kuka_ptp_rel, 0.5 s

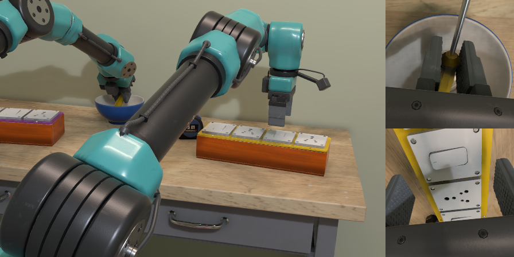R joints -13 72 33 -20 80 -85, 847 -123 123, 0 0 -100, -98 -22 0, 91. L joints 8 62 57 -44 27 -147, 912 414 74, 57 13 -81, 23 -97 1, 19. Camera -400 -595 506, 82 48 -31, 51 -86 3

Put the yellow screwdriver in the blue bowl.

L: PTP_REL {A1 0.22, A2 0.44, A3 0.17, A4 -0.70, A5 -0.56, A6 0.66}
L: GRIP(1.2)
